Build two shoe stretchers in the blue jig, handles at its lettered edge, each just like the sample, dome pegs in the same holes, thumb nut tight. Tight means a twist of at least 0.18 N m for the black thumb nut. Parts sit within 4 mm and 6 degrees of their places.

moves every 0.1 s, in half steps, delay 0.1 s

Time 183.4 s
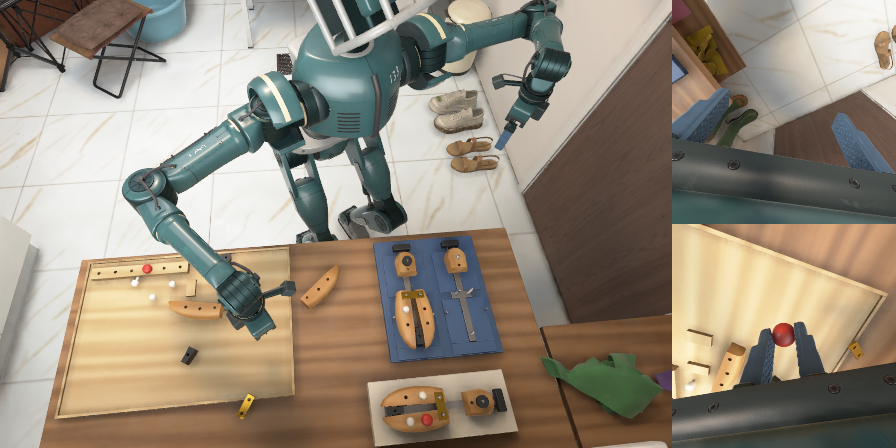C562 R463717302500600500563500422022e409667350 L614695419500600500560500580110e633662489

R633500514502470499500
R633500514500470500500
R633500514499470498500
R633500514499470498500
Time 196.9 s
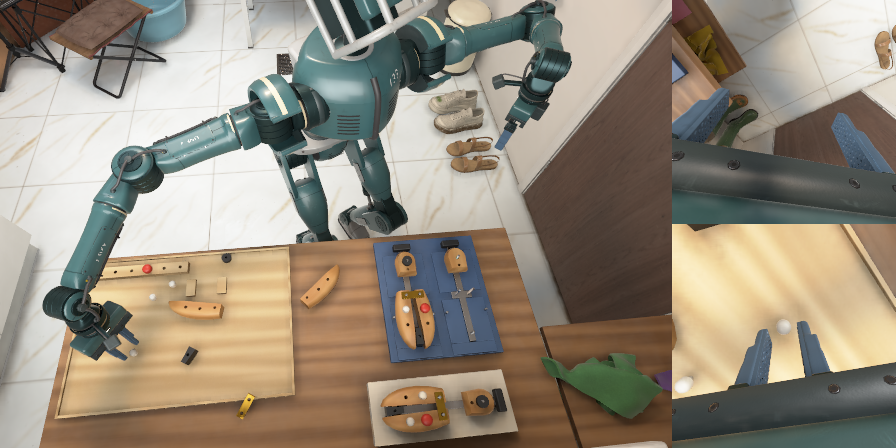C562 R378735289513597482464487407029e393671369 L614694419500600500560500580110e634663488

R501492498526478520500
R501494498521482515500
R500498500513490509500
hold
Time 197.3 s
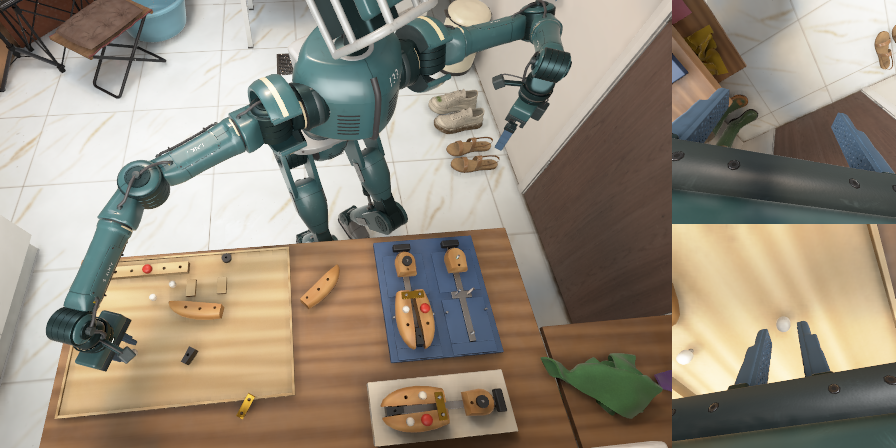C562 R379734288501600499479499402029e399670360 L614694419500600500560500580110e634663488

R500500500501500502500
hold
hold
R498514501
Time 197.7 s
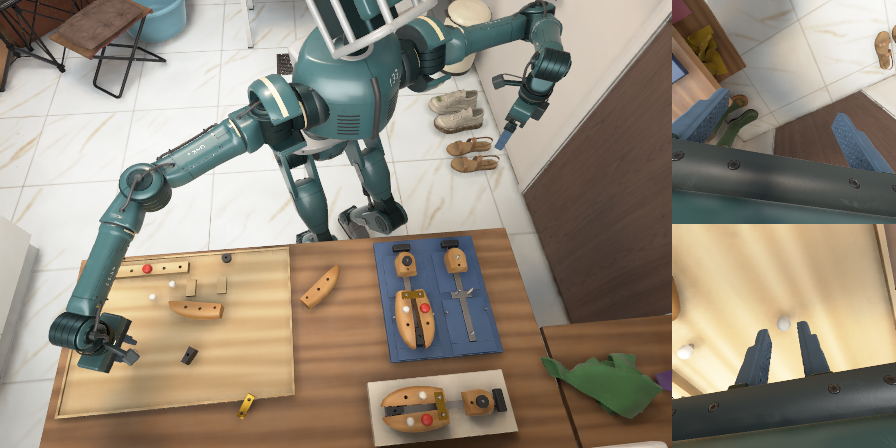C562 R379734288500600500480500402029e399670360 L614694419500600500560500580110e634663488

R498528501
R500534500
R502530499
R500518500
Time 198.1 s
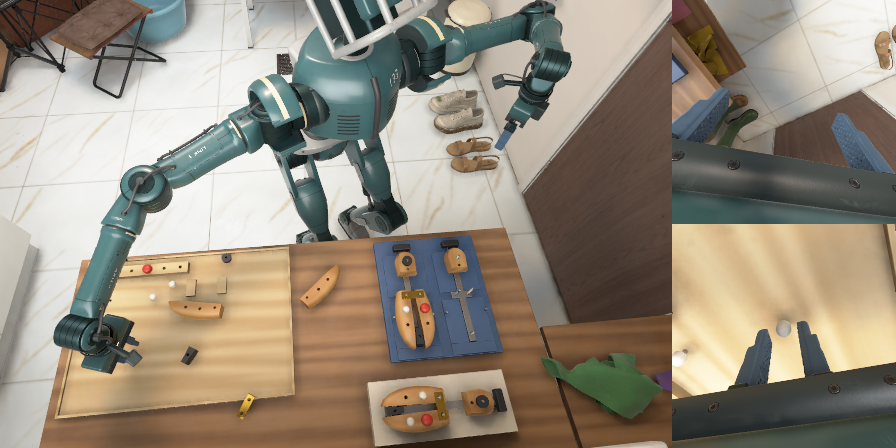C562 R379739288500600500480500402029e400671359 L614694419500600500560500580110e634663488

R500508500
hold
hold
R498500501500500500471
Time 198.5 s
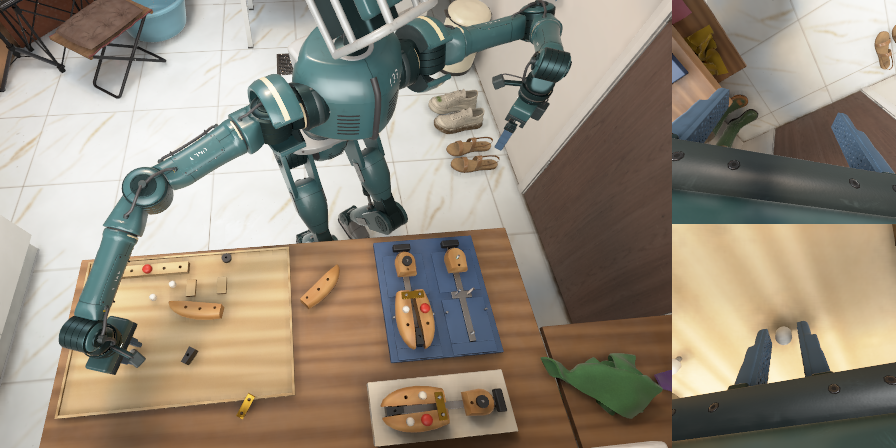C562 R379741288500600500480500402029e400671359 L614694419500600500560500580110e634663488

hold
R500500500
hold
R502496499
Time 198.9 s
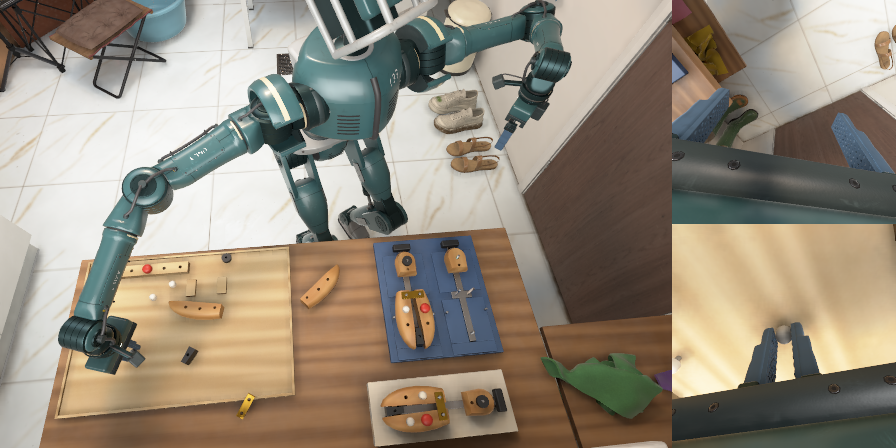C562 R379741288500600500480500402016e401671359 L614694419500600500560500580110e634663488

R500470500
R500442500
R500428500
R502434499
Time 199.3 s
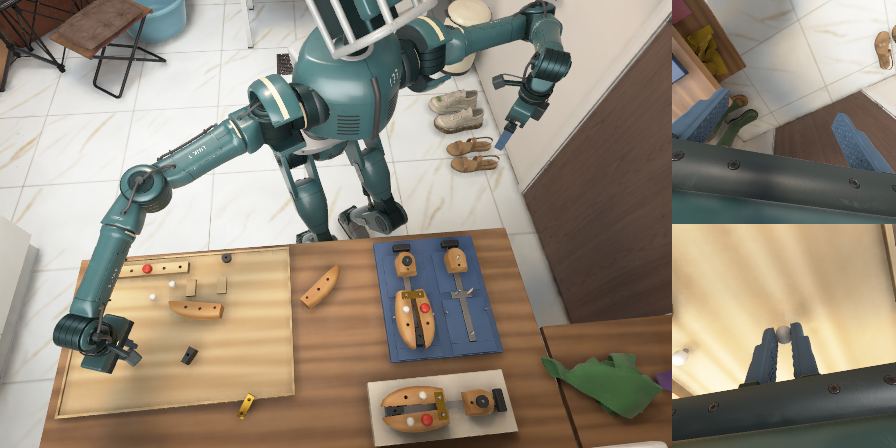C562 R379733288500600500480500402016e399670361 L614694419500600500560500580110e634663488

R500460500
hold
hold
hold
